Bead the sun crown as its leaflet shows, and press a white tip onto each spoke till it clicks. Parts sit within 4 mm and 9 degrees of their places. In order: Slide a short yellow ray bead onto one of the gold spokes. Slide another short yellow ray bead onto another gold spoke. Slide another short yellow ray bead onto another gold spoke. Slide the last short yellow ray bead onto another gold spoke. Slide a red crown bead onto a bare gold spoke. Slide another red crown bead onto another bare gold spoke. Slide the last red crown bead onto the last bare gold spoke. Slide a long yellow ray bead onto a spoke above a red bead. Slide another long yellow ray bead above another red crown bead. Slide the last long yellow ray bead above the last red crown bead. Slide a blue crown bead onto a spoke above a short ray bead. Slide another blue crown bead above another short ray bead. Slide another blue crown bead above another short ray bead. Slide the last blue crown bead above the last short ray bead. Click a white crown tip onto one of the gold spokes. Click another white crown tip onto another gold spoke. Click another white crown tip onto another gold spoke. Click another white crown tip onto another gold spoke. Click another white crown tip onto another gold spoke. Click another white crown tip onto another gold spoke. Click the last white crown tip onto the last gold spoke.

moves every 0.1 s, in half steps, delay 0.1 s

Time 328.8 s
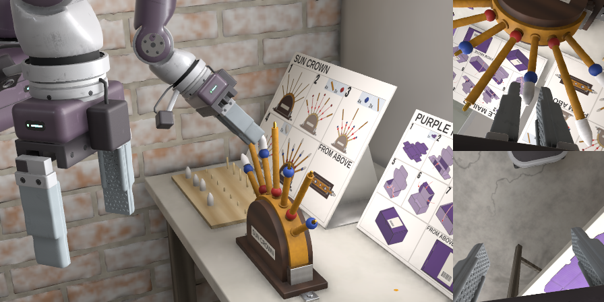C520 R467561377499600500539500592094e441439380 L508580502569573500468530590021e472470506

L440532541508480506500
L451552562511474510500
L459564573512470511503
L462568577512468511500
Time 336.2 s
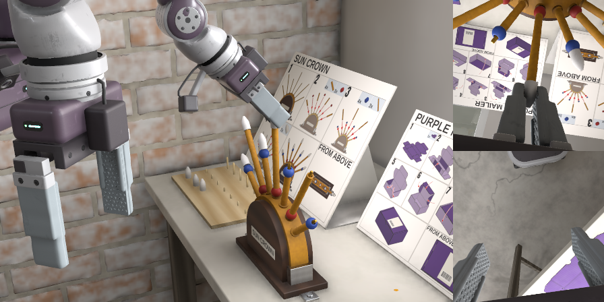C520 R467561377499600500539500592094e441439380 L522570491562576521467501594013e478458477

L496496498499500502508
hold
hold
hold
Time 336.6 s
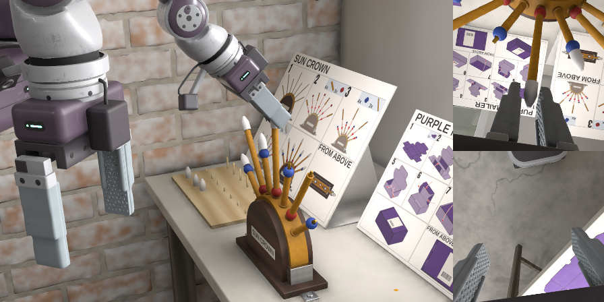C520 R467561377499600500539500592094e441439380 L522570491561576521467501594021e477458477

hold
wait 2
L485494494
L470488489
L448480484
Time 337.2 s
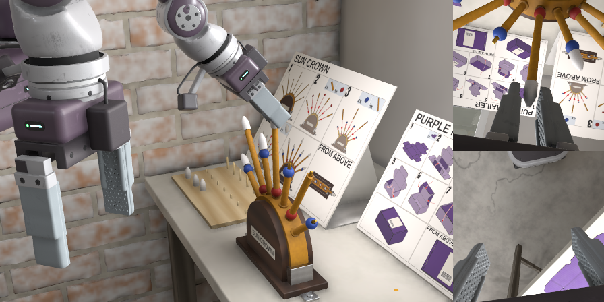C520 R467561377499600500539500592094e441439380 L520569490561576521467501594021e476456476

L433478485500498500500
L433498519500490500500
L443526560500482500500
L455544585500476500500
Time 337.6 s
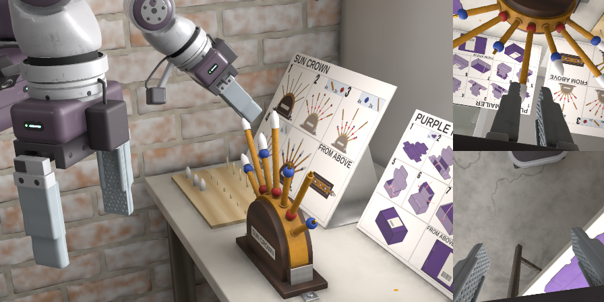C520 R467561377499600500539500592094e441439380 L507568492560576524462501593021e472457480

L461550595500474500500
L461550595500474500500
L459548594502474501500
L458548593502474501500
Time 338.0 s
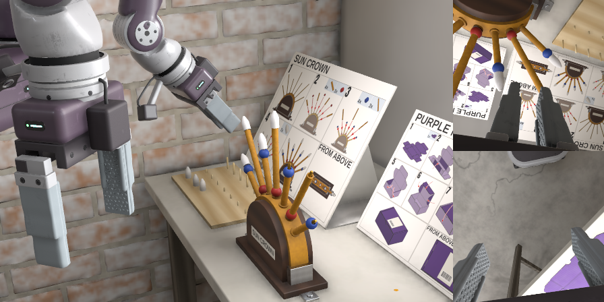C520 R467561377499600500539500592094e441439380 L499579512555576534446501584021e472468498

L459548594502472501503
L459548594500472500500
L461548595500474500500
L459548594502474501500
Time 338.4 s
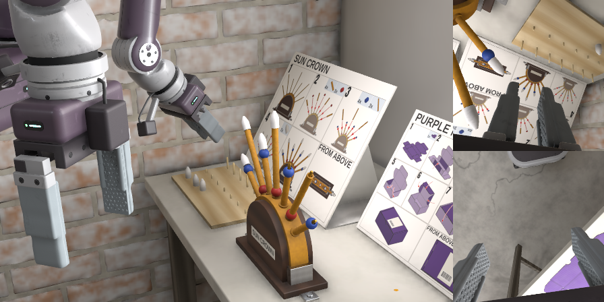C520 R467561377499600500539500592094e441439380 L491590533548576544431501572024e466479513

L459548594501472503500
L459548594501472503500
L459548594502474501500
L460548592502474501500
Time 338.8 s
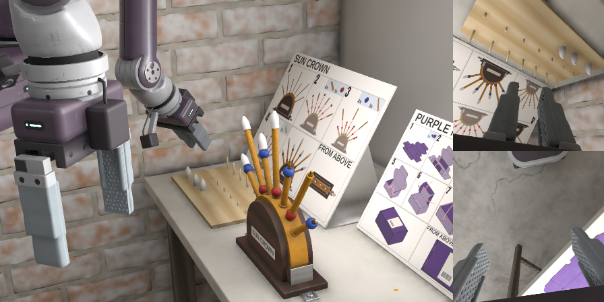C520 R467561377499600500539500592094e441439380 L484601554538577552419501558024e460489523

L459548591502472501500
L460548592499472502500
L461548590499474502500
L471550584502480501500
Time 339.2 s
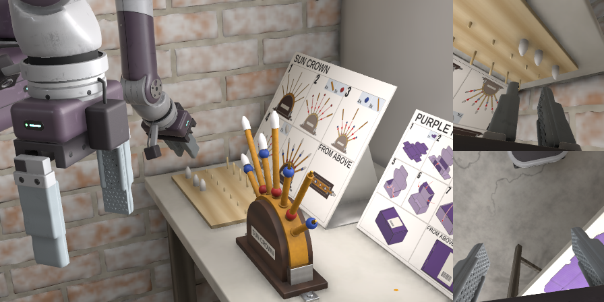C520 R467561377499600500539500592094e441439380 L476612574527577558409501541024e455501531

L480550571502484501500
L492540550
L499526527500496500500
L501510512
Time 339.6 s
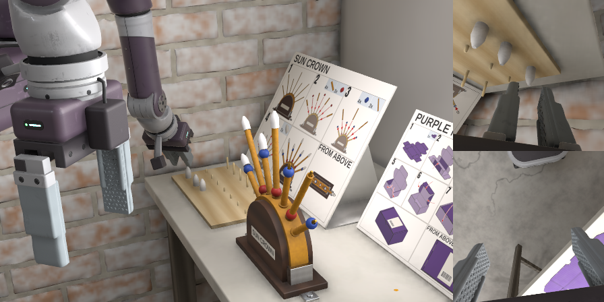C520 R467561377499600500539500592094e441439380 L473622588521577560406500533024e454512534

hold
hold
hold
L502510508
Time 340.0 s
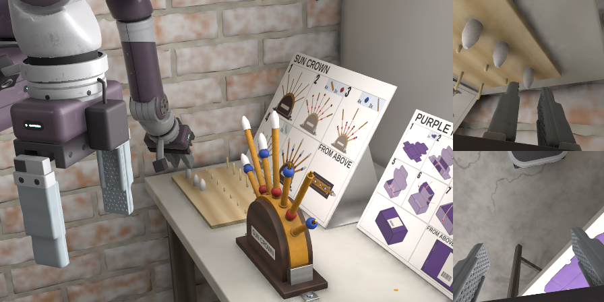C520 R467561377499600500539500592094e441439380 L473622589521577561405500532024e454513534

L508522515502498501500
L509526518
L508524520
L503520515
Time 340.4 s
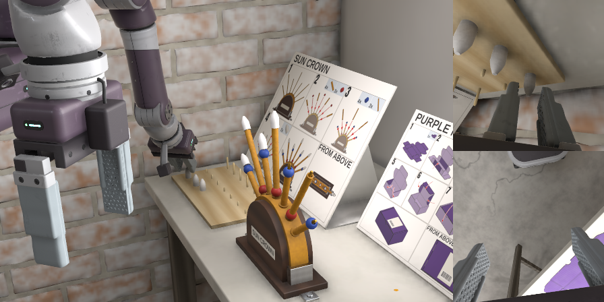C520 R467561377499600500539500592094e441439380 L475627593520576561405500532024e455520534

L502512510
L502506505
L501502503
hold
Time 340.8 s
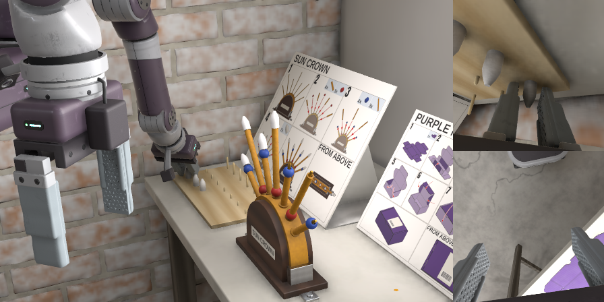C520 R467561377499600500539500592094e441439380 L475630595520576561405500532024e455523535

hold
L498498499500500500483
hold
hold
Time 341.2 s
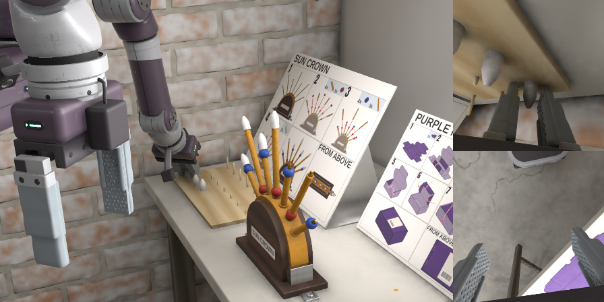C520 R467561377499600500539500592094e441439380 L475630595520576561405500532014e455523535

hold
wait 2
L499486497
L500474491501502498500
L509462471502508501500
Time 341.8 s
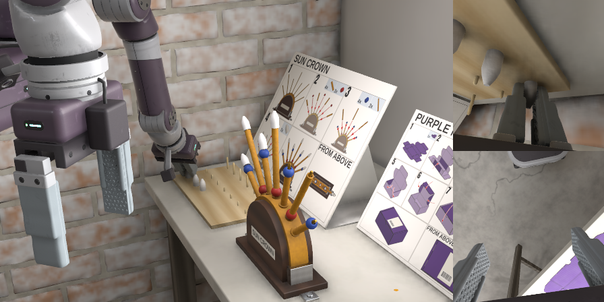C520 R467561377499600500539500592094e441439380 L476629595520576561405500532013e455520535

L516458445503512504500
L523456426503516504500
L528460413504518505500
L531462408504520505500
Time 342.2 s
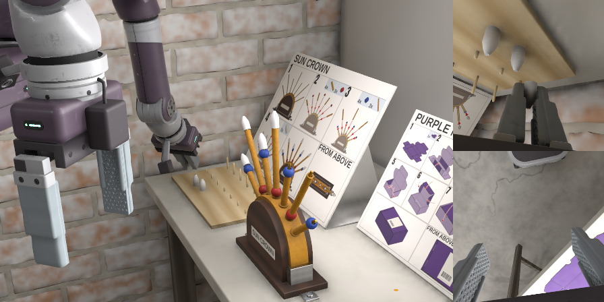C520 R467561377499600500539500592094e441439380 L479620582525575561409497541014e459508530

L531462408504520505500
L531462408505520503500
L529462407505520503500
L529462407504520505500
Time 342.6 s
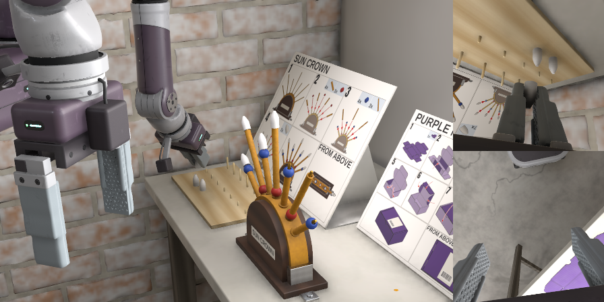C520 R467561377499600500539500592094e441439380 L486612562531574560416492553013e466500522

L531462408504520505500
L529462407504522505500
L529462407504522505500
L531462408506520506500
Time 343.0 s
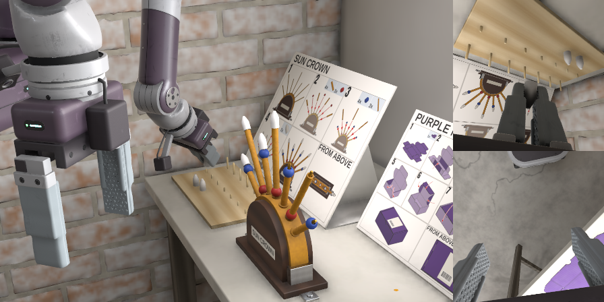C520 R467561377499600500539500592094e441439380 L492604542537574557425487565013e475492510

L531462408506520506500
L529462407504520505500e529468411
Re503498499 L528462409505520503500e526466408
L531462408505520503500
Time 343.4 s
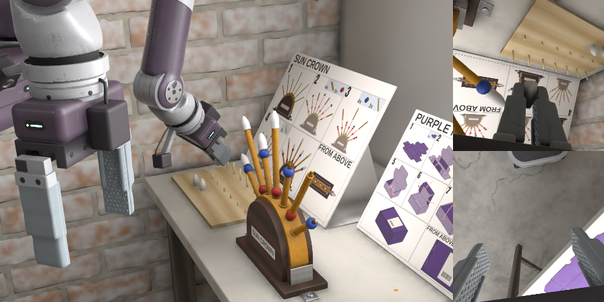C520 R467561377499600500539500592094e442439380 L499596521542573554436482574013e483485490

L533462407504522505500
L534462410504522505500
L533462409504520505500
L535462408504520505500
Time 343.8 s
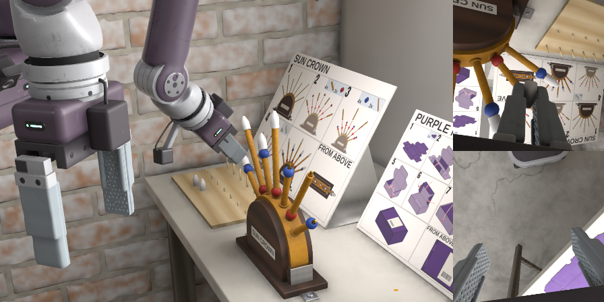C520 R467561377499600500539500592094e442439380 L506588501547572550448477582013e485477469

L537462409504520505500
L539464410504520505500
L545468415503520506500
L558482442502516505500
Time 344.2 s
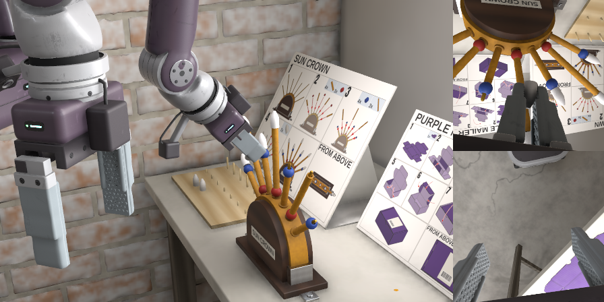C520 R467561377499600500539500592094e442439380 L513580482552572546462472588013e483469453

L567496472501512503500
L555504495
L533506506500502500500
L513502505
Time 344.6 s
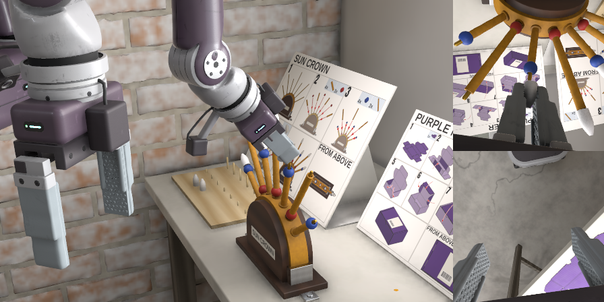C520 R467561377499600500539500592094e442439380 L526579476553573543468470590013e487470454

L502498501
hold
hold
hold
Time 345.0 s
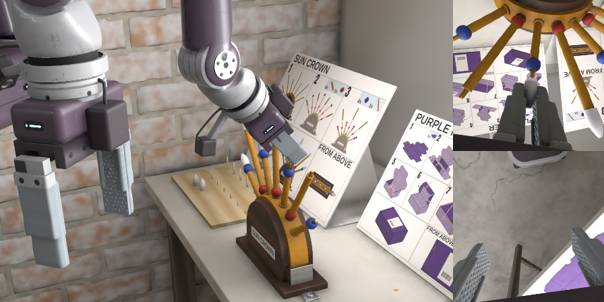C520 R467561377499600500539500592094e442439380 L527580477553573543469470590013e487470454

L499502502
L500506504
L498508504
L496508503
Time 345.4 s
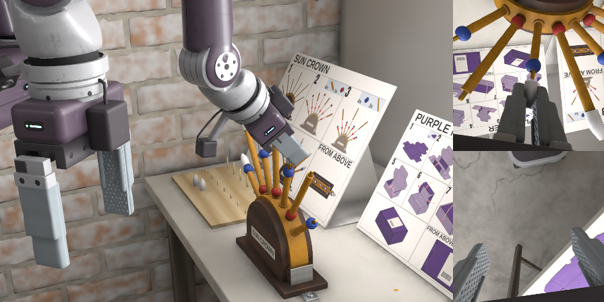C520 R467561377499600500539500592094e442439380 L527581477553573543468470590013e488471454

L496508503
L496510503
L496510503
L496508503
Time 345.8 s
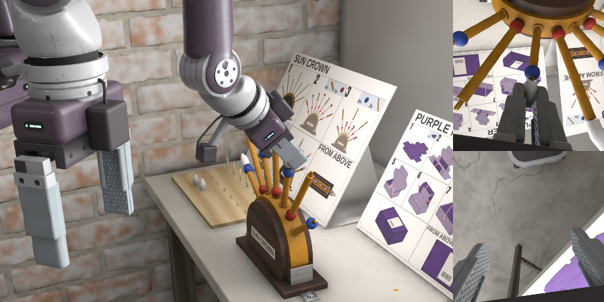C520 R467561377499600500539500592094e442439380 L527583478553573543468470590013e488473455

L496506503
L497508501
hold
hold
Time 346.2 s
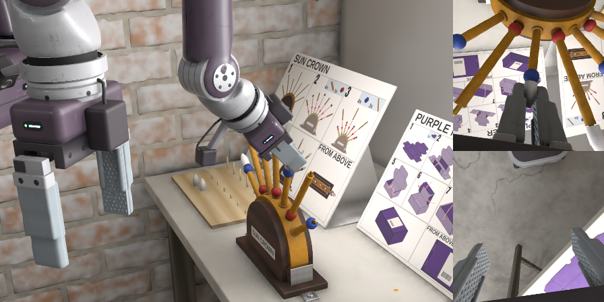C520 R467561377499600500539500592094e442439380 L527583478554572543468470590013e489474455

hold
L497502501
L498498499499500502510
L498498499499500502508
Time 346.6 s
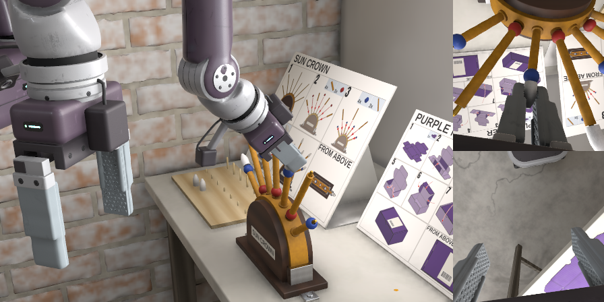C520 R467561377499600500539500592094e442439380 L527583478554573543468470590013e489474455

L498496499
hold
hold
hold
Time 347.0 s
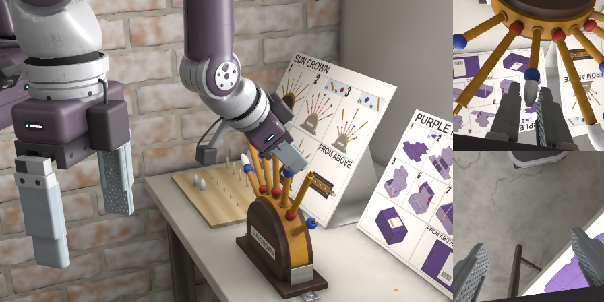C520 R467561377499600500539500592094e442439380 L527583478553573543469470590021e488473455

hold
L488494493
L473490488
L452482479
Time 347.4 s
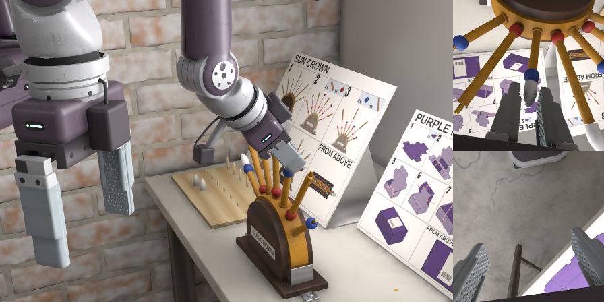C520 R467561377499600500539500592094e442439380 L524582477553573543469470590021e487472453

L439478479501496498500
L434494513499486497500
L440514554497476494503
L447528583495468493500
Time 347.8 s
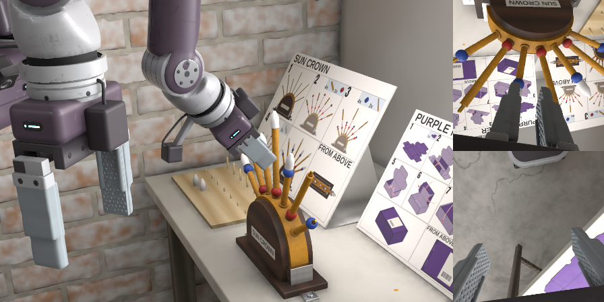C520 R467561377499600500539500592094e442439380 L511582480551572547459472587024e483472452

L453534593495466493500
L456536596495464493500
L457536595495464493500
L455534594495464493500
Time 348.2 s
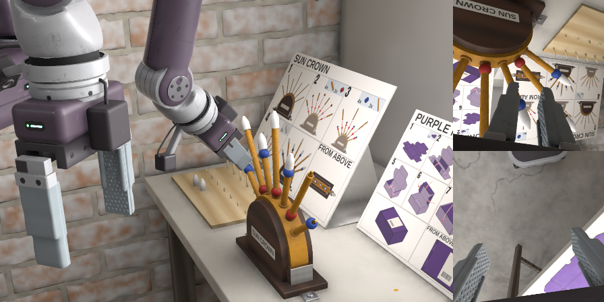C520 R467561377499600500539500592094e442439380 L503590500541572556437478574024e487480467

L457534595495466493500
L460536597496464491500
L461536595496464491500
L464534594497464494500
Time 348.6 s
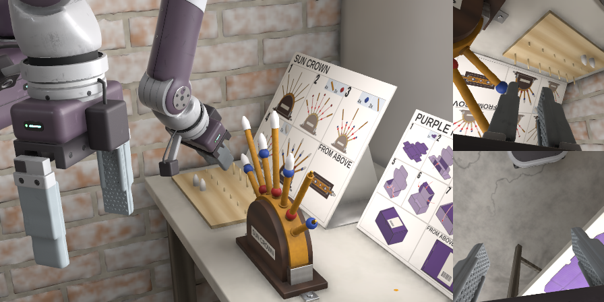C520 R467561377499600500539500592094e442439380 L495598522530573562418486556024e486488488

L466534595497464494500
L467534596495466493500
L467536596495464493500
L467536596495464493500
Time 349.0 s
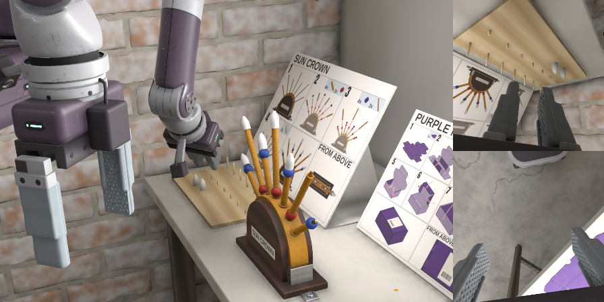C520 R467561377499600500539500592094e442439380 L488606543517574565406492533024e480495506

L470534595496464491500
L470534595497466494500
L469536592497466494500
L474540583497472494500
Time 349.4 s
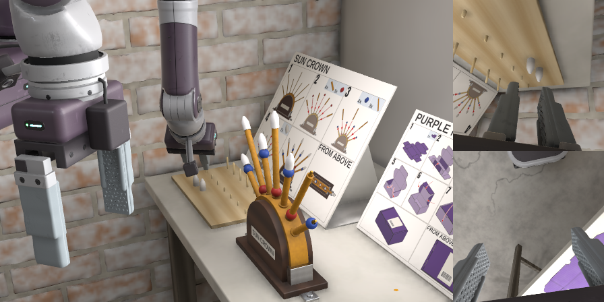C520 R467561377499600500539500592094e442439380 L482615564504576565400498508024e474503519

L482542572497480496500
L490534549499490497500
L495522527499496497500
L499508511
